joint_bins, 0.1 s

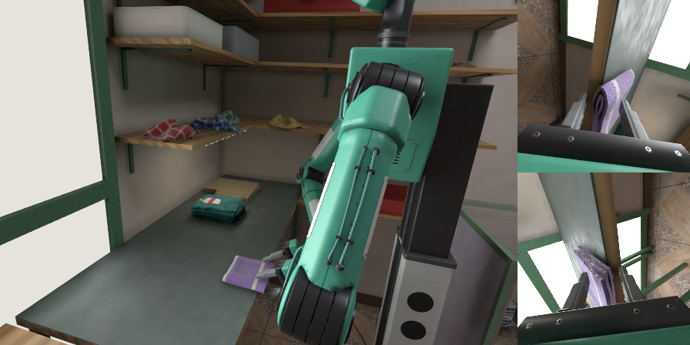R joints 30 12 -117 96 -39 -90 24, 321 46 812, 87 18 -47, -47 -2 -88, 47. L joints 12 41 -97 108 -58 -74 24, 311 140 814, 88 -13 -47, 47 2 88, 50. Torso joints 826. Base. Camera 124 867 1387, 28 -92 -28, -95 -31 5

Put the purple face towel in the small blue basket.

128 128 129 131 128 126 126 97 129 130 128 131 129 129 126 100 128 128 128 128
